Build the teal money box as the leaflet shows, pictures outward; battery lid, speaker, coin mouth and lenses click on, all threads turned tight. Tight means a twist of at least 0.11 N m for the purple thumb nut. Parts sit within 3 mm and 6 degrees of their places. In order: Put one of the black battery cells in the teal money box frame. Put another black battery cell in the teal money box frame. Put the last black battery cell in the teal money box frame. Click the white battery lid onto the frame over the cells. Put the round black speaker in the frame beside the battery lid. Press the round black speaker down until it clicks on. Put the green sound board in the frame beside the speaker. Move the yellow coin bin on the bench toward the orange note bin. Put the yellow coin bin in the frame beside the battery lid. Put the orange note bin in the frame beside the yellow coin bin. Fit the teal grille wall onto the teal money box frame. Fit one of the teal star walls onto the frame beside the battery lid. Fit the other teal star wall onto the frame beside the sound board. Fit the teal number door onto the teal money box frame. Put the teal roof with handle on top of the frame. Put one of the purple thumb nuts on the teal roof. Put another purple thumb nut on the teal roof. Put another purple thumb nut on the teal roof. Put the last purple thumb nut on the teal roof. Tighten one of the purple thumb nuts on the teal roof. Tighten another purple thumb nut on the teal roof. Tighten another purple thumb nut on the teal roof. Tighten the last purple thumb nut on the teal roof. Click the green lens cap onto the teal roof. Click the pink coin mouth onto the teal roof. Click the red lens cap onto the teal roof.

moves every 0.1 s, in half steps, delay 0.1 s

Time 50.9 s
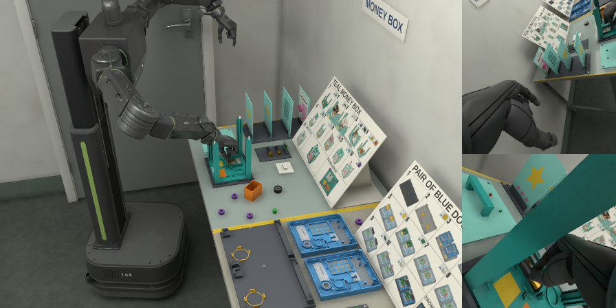C536 R492765618513599497585491553000t512532605i515539604m505537558r492535551l482534546e428685556 L491709753499600500415499553035t513494605i512428605m505464562r492466555l482467550e410675805

hold
R498524497
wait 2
R498506497 L511504470503506498500t500503500i501496500
R498490497 L520508442507510493500
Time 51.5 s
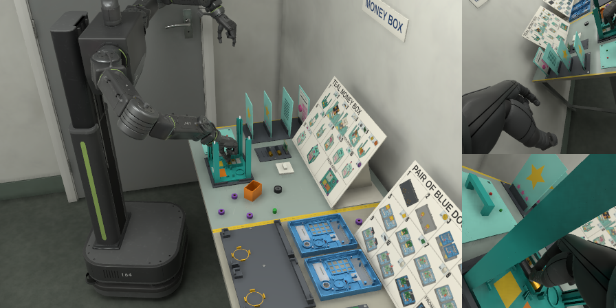C536 R492765618513599497585491553000t512532605i515539604m505537557r492534550l482534546e428685556 L491709752500600501415499553036t513494605i512427605m505464562r492466555l482467550e411675805

R499476498 L531514408512518489500i500497500
R498460497t501505499i500502501 L534516388514522488500e601518473
R491444494m500500502r500500502l501499502 L534518374514524485500e613518463
R481432491m500500504r500500503l501499503 L536518370515524482500
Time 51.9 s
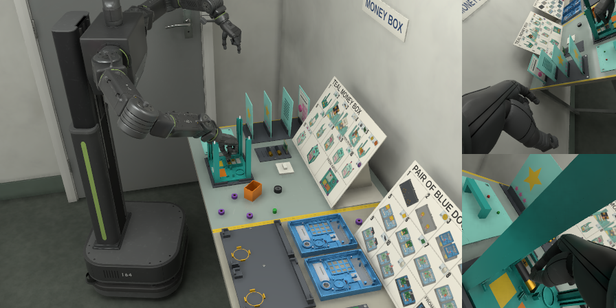C536 R492760618512599497585491553000t512533605i514542605m505537557r492534551l482534546e426682555 L497712735506600508422500563040t513497605i512424605m505464562r492466555l482467550e426679801

R464422476501502502500t502514496i502489496m500500502r500500502l501500502 L536520367515526482500
R446416462501504504500t502514495m500500499r500501498l500501499 L536520367513526481500
R434410451502506506500t502512496i501489496r500500498l500500498 L536522367513526481500
R431406446503506508500t502506498i499496498m500500498r500500498l500500498 L538522369512526479500
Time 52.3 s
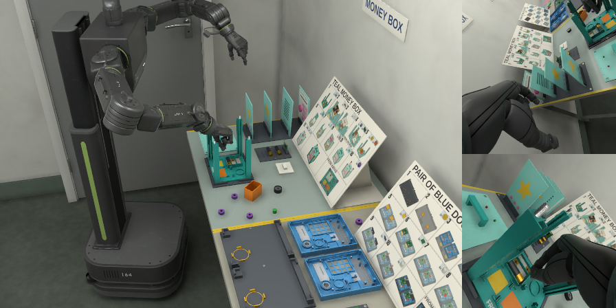C536 R485746612511599497586492551000t511536605i516542605m505537558r492535551l482534547e413676549 L504715714518597514432502573040t513497605i512424605m505464562r492466555l482467550e445683790

R440402442503506508500t502504499i499497499m501500500r500499500l500500499 L538522369512524479500
R455398439502506510500t502503499i501499500m500500502r500500502l500500501 L538522369511524480500e588520402
R477394436502506510500t501502499i500501500m500500503r500500503l500500503 L539522370511524480500e580514398
R495392433502506510500t502505498i501498499 L540524372510526479500e568514399
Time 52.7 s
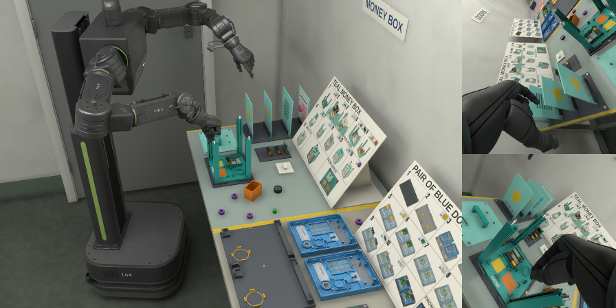C536 R477730602506600498588496547000t511534605i515543605m505537559r492534552l482533547e395678547 L511719692530594518443503582040t513497605i512424605m505464562r492466555l482467550e460686774

R509394433503506508500t502506498i501496498r500500501l500500501 L540524372508526477500e560516394
R519398436503506508500t502505498i501498499 L539524370508526477500e552516393
R519416447502506506500t501503499i500501500 L537524372507526478500
R517434461502504506500t501502499m500500501r500500501l501500501 L538524373507526478500
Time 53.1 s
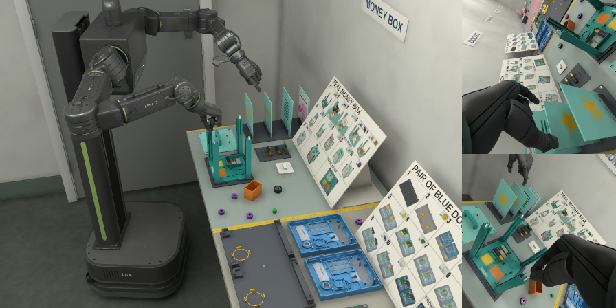C536 R479713591502600500590499544000t511533605i515541605m505537560r492534554l482533548e392678547 L518722670544588517457504590040t513497605i512424605m505464562r492466555l482467550e470688756

R511460478t501503499 L539528375504524478500
Rt501504499m500500501 L539534378504524478500
Ri500501500 L536550384502522479500
L532568395502522479500
